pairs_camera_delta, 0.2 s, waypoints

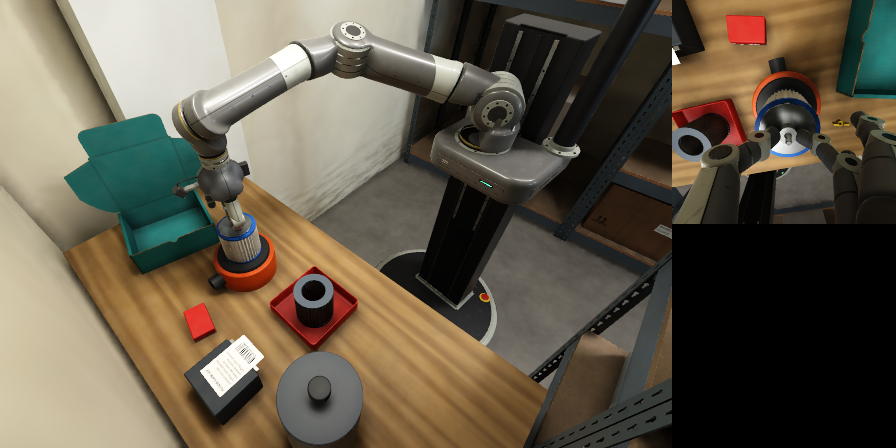R -257 -11 842, 0 69 72, -53 -61 59, 19, tips 0 -17 175, 30 95 176, 0 25 178, -30 94 176. Base. Camera 811, 1 -70 -72

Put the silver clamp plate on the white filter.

position x=+0 y=+0 z=+0 rotation rx=-0.1 ry=+0.0 rz=+0.1 grip=-15 thumb thumb_x=+0 thumb_y=+13 thumb_z=-5 index index_x=+0 index_y=+0 index_z=+0 middle middle_x=+0 middle_y=-23 middle_z=-8 ring ring_x=+0 ring_y=+1 ring_z=+0 | base forward=+0 left=+0 turn_left=+0.0
